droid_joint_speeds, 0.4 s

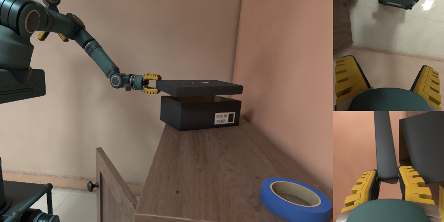R joints -9 84 -66 111 -80 43 92, 347 -593 394, -27 -96 -1, 6 -1 -100, 33. L joints -36 32 -3 105 -18 56 45, 463 -46 567, 0 0 -100, 0 100 0, 87. Torso joints 184. Camera -579 -709 466, 98 7 -20, 9 -99 5

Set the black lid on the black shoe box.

[-0.01, -0.03, 0.02, -0.05, -0.02, 0.04, -0.03, 0.73, 0.00, -0.01, 0.00, -0.01, 0.00, 0.02, 0.00, 0.00, -0.007]
